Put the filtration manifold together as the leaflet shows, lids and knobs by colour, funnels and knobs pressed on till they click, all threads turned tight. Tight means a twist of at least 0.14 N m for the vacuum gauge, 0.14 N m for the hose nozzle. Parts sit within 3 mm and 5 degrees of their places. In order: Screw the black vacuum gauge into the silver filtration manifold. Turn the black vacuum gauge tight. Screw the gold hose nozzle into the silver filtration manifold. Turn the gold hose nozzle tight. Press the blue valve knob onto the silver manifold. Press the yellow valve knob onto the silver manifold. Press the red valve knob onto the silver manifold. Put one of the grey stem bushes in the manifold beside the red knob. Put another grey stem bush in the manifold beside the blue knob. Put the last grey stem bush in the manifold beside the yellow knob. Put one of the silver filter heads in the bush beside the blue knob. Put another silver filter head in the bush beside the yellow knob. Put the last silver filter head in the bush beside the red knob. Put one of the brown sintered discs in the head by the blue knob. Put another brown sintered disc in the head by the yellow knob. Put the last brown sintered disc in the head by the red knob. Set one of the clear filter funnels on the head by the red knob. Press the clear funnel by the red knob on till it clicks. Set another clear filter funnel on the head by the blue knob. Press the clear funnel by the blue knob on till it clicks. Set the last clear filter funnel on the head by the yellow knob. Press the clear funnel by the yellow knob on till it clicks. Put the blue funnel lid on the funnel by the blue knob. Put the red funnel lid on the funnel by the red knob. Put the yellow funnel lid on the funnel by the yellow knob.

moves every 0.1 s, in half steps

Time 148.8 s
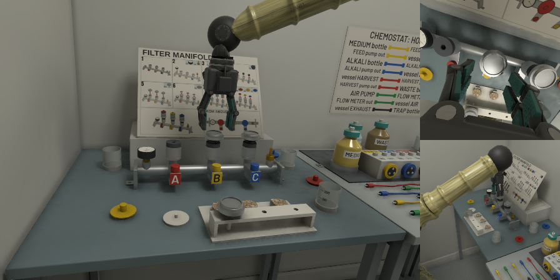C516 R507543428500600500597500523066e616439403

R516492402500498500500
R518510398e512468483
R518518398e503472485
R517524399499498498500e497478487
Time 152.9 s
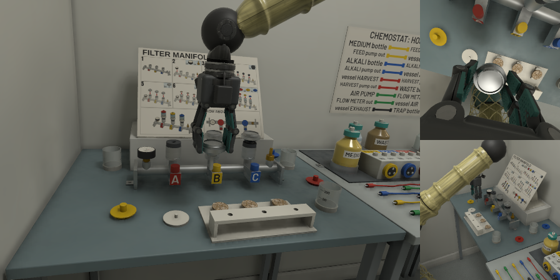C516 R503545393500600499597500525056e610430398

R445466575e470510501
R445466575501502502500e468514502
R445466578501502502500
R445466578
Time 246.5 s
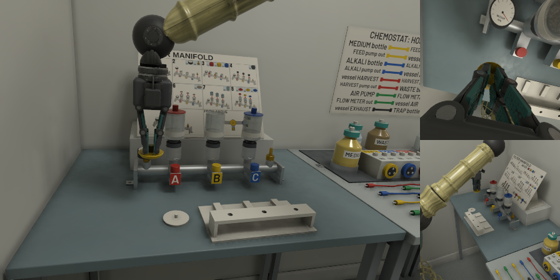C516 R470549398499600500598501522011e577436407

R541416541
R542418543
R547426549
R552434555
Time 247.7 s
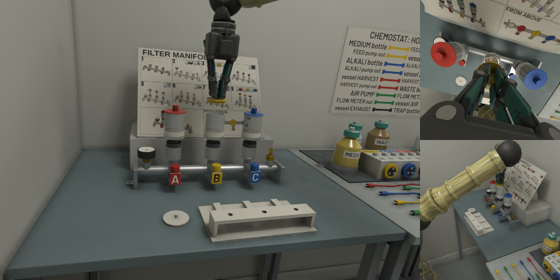C516 R506524435499600499598501522011e620433412

R499528498
hold
hold
hold
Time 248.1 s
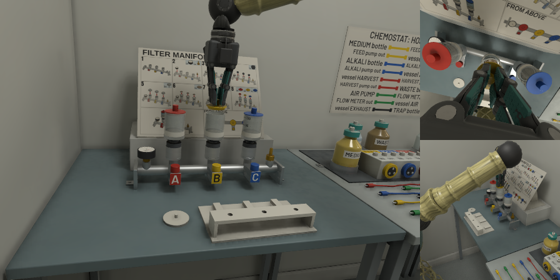C516 R506527435500600500598500522011e620434413

R498500501
R497504503e496496498
R498506504
R501508504
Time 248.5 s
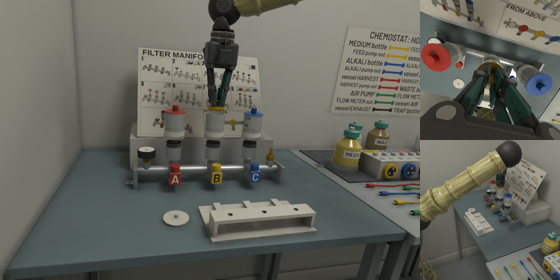C516 R506528436500600500598500522011e619434413

R501510502
R500510500
R499510498
R499510498
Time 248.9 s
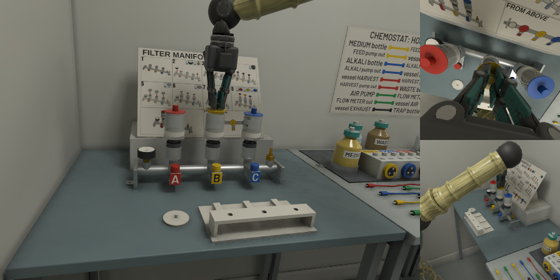C516 R506530436500600500598500522011e619435413

R499510498
R500510500
R500508500
hold
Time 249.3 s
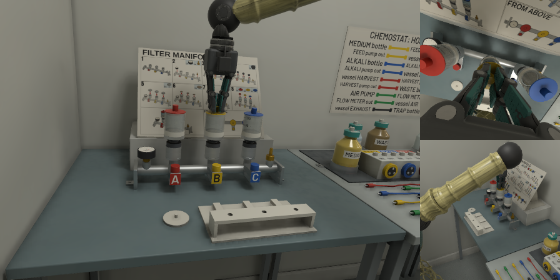C516 R506532436500600500598500522011e618436414

hold
R499502498500498500510
hold
R499502498500500500500
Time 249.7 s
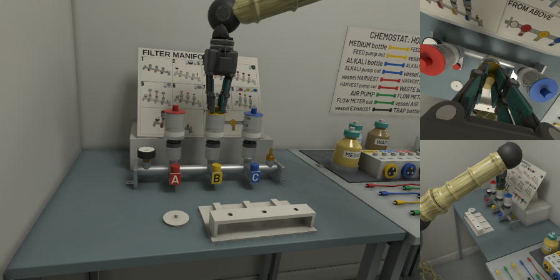C516 R506533436500600500597500523022e618436414

hold
hold
hold
R500480497
R502462490500500500540
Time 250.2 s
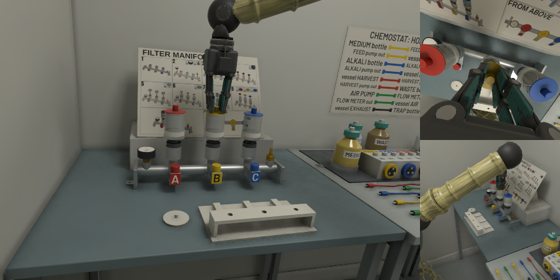C516 R506531436500600500597500522021e618435414

R508450465500500500540
R515450439500500500540
R517456422500500500540
R517466419500500500540e522466477
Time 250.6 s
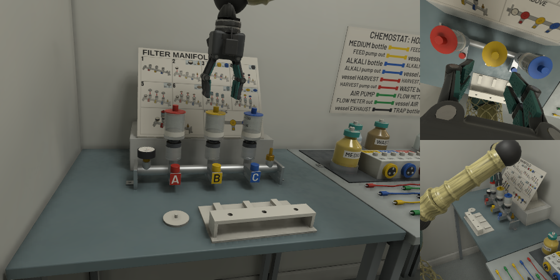C516 R508521425499600500597500522077e624430410

R514478435499500498535e515472480
R509486454
R504494476
hold
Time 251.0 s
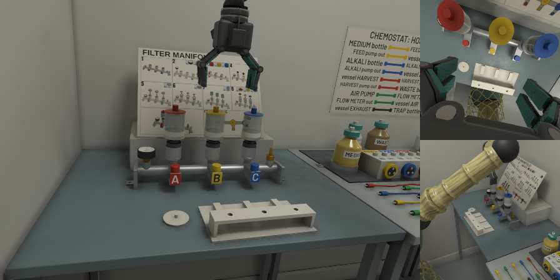C516 R511518414500600500597500522112e626425407

hold
hold
hold
hold
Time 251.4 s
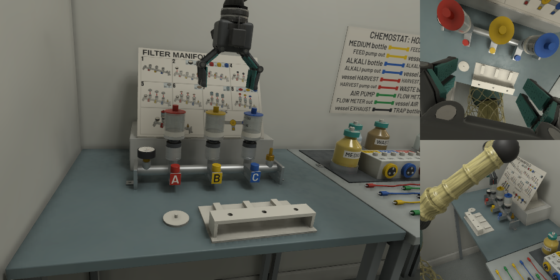C516 R511518414500600500597500522112e626425407

hold
hold
hold
hold
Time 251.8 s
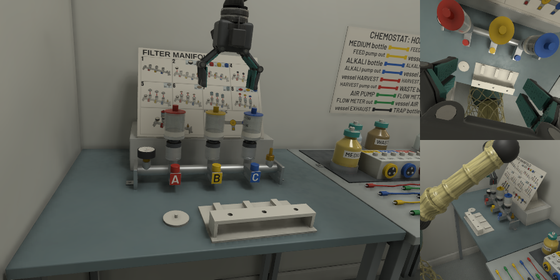C516 R511518414500600500597500522112e626425407

hold
hold
hold
hold
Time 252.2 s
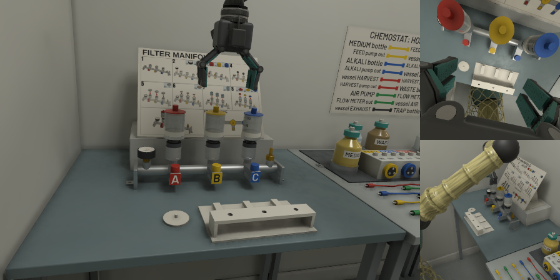C516 R511518414500600500597500522112e626425407

done
